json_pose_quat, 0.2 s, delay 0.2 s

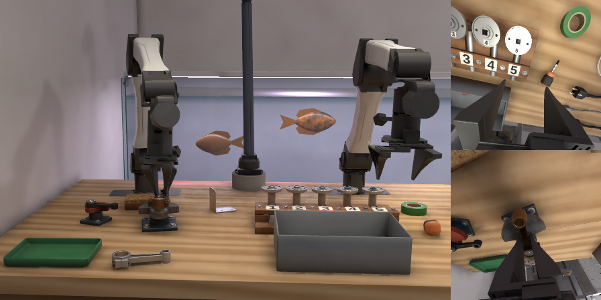R 348 -228 66, 28 -1 -96, 7 100 1, 16. L 399 297 128, 0 -1 -100, 4 100 -1, 75. Camera 1541 -118 387, -98 3 -17, 3 100 0
{"right": {"position": [0.348, -0.228, 0.066], "rotation": [0.142, 0.033, 0.989, -0.002], "gripper": 0.016}, "left": {"position": [0.399, 0.297, 0.128], "rotation": [0.002, -0.020, -1.000, 0.005], "gripper": 0.075}}

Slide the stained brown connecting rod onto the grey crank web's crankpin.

{"right": {"position": [0.348, -0.228, 0.060], "rotation": [0.143, 0.031, 0.989, -0.001], "gripper": 0.006}}
